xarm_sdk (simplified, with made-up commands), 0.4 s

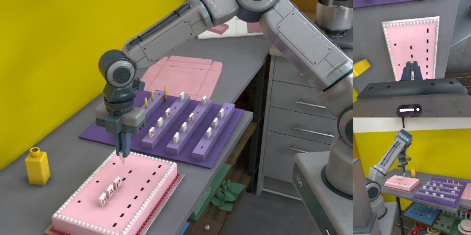R 606 -144 135, -1 0 -100, -87 50 0, 7. Base. Camera 599 847 804, -11 -86 -50, -99 13 0
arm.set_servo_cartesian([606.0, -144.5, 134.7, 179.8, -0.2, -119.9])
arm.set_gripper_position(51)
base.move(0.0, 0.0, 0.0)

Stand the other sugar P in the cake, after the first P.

arm.set_servo_cartesian([608.8, -141.6, 104.5, 179.8, -0.2, -119.8])
arm.set_gripper_position(29)
